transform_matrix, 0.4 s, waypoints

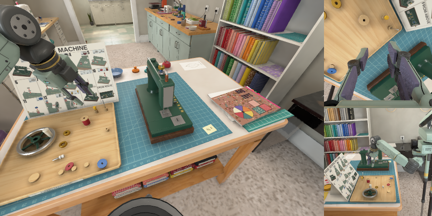R 686 137 184, 26 -15 -95, 78 -56 30, 38. Base. Head -17 43. Camera 235 -24 481, 70 -22 -68, -30 -96 0
matrix: 0.576 0.776 0.258 0.686 0.817 -0.557 -0.150 0.137 0.027 0.297 -0.955 0.184; gripper: 0.038
base: 0.000 0.000 0.000
head: -0.300 0.752

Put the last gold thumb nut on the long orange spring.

matrix: 0.340 0.940 -0.023 0.682 0.938 -0.340 -0.065 0.256 -0.069 0.000 -0.998 0.070
